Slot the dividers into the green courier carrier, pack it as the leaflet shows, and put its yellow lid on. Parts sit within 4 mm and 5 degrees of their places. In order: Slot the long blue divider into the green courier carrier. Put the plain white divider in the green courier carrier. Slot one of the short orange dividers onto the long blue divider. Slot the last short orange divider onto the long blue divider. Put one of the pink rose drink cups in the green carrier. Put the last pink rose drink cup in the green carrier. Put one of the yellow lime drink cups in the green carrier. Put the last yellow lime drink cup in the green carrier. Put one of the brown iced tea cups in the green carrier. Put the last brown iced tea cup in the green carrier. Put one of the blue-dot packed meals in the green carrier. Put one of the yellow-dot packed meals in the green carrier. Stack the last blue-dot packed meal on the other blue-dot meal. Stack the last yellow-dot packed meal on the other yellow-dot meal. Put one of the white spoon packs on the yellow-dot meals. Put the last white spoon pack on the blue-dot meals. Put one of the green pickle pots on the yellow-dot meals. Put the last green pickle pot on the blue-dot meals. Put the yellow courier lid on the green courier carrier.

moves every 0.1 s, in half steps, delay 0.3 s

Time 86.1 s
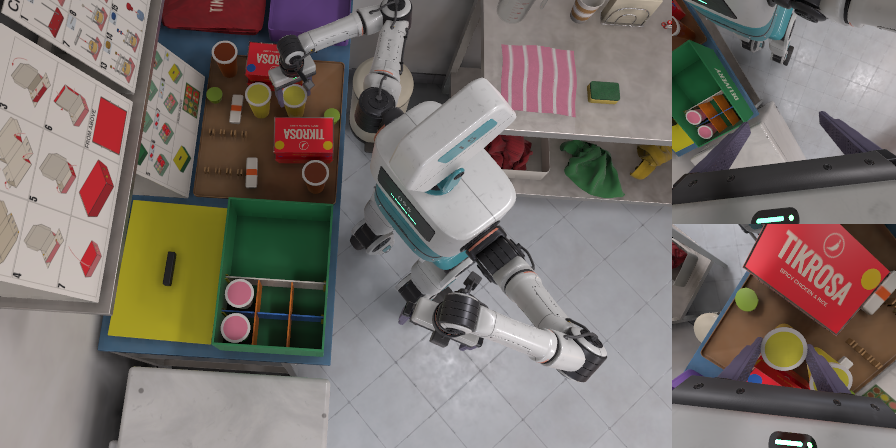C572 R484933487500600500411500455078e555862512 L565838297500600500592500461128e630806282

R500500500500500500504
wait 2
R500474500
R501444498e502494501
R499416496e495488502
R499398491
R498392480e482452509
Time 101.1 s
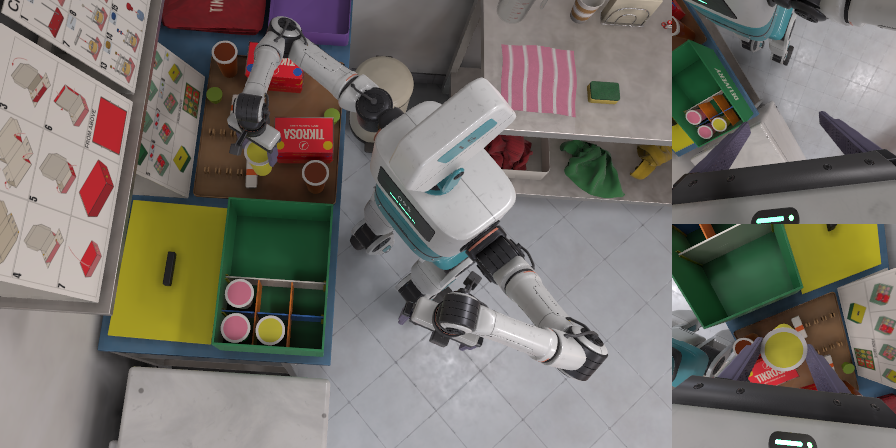C572 R463889419500600501417499555078e477853485 L565838297500600500592500461128e630805282

R510484393e473444414
R510484393e482442413
R510486393e488452409
R512486394e496454405
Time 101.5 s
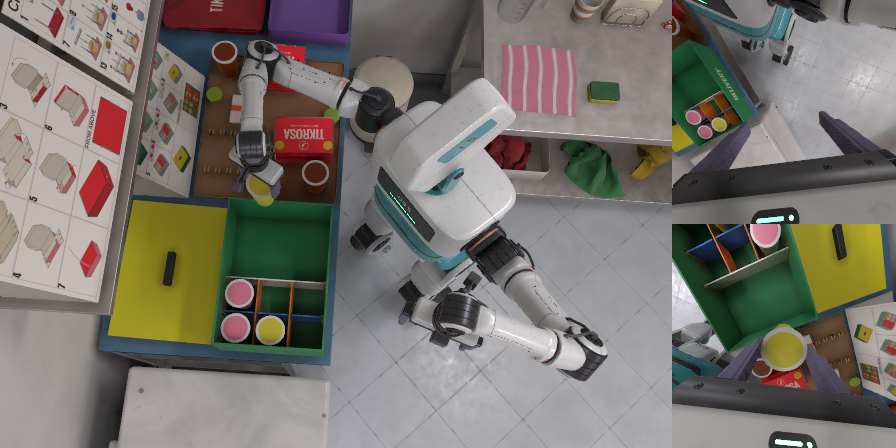C572 R466886392500600501417499555078e464843459 L565838297500600500592500461128e630805282

R510486393e502460405
R511488391
R511492391
R511498391
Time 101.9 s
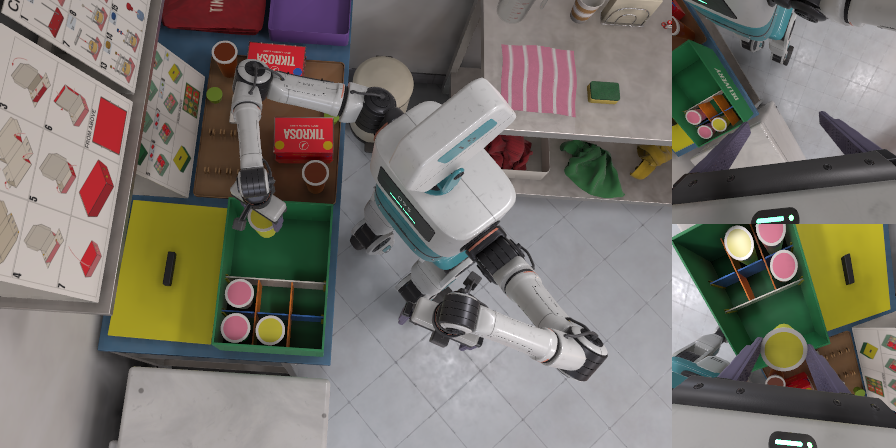C572 R469883369500600501417499555078e463833438 L565838297500600500592500461128e630805282

R510506395
R508520412
R507530432
R503532461
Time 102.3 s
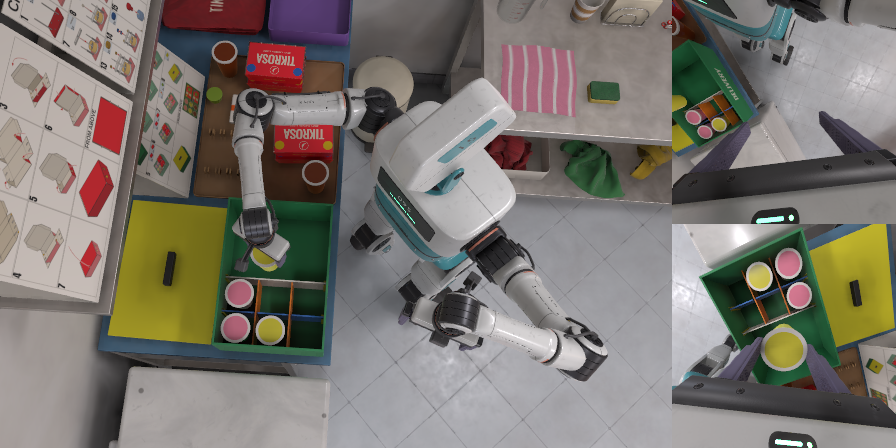C572 R471882348500600501417499556078e465831420 L565838296500600500592500461128e630805282

R499528485
R497516497
R500504500
hold
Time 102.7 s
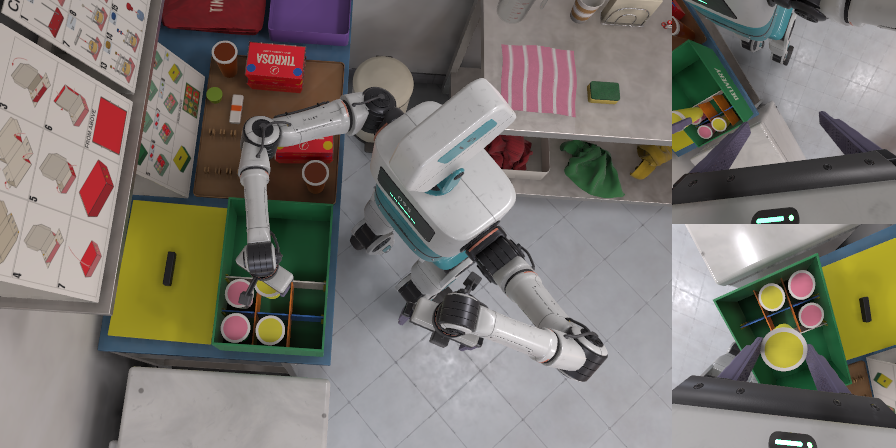C572 R472889333499600501417499555078e469834406 L565838296500600500592500461128e630805282

hold
hold
hold
hold
R499498502
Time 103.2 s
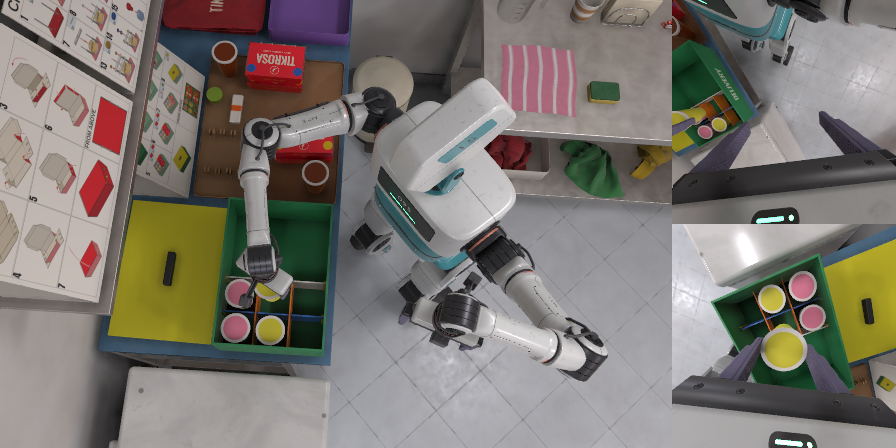C572 R472890333500600500417499555078e469834406 L565838296500600500592500461128e630805282

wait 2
R500498500
hold
R500508500
R500524500501500498500
R500542500
R500556500
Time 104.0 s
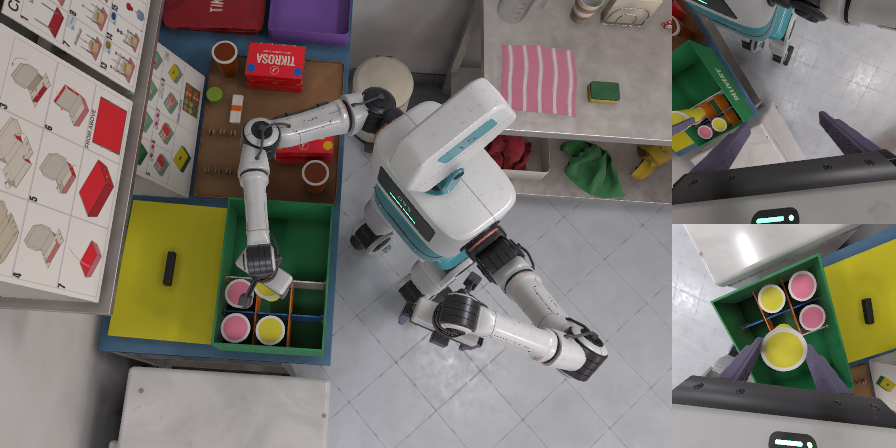C572 R472890333500600500417499555078e469834407 L565838296500600500592500461128e630805282

R500566500
R500568500
R500568500
R500568500
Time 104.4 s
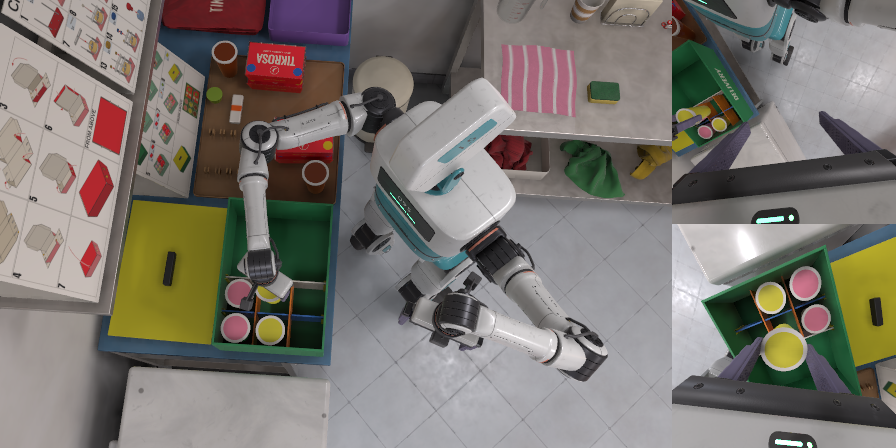C572 R472901333500600501417500555078e468839407 L565838296500600500592500461128e630805282

R502566501
R500566500
R500558500
R500546500
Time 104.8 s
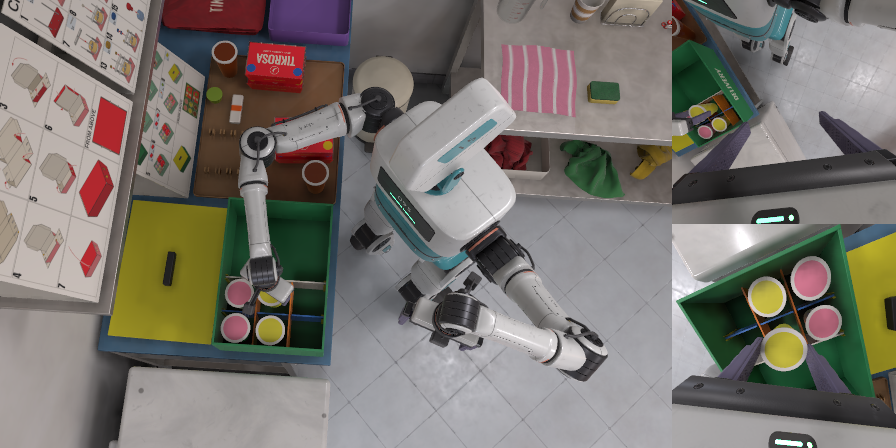C572 R472919333500600501417500555078e466848407 L565838296500600500592500461128e630805282

R502534501
R502524501
R500518500500500500510
R500510500500500500506
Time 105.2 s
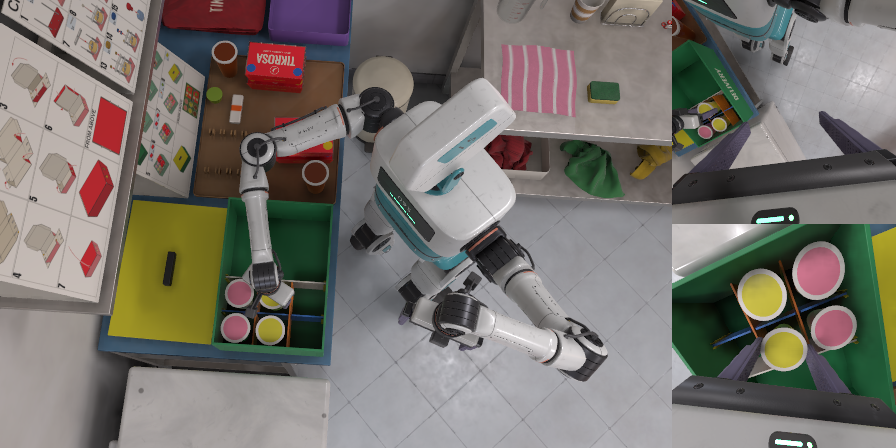C572 R472929333500600501417500555078e466853407 L565838296500600500592500461128e630805282

R500504500
hold
hold
hold
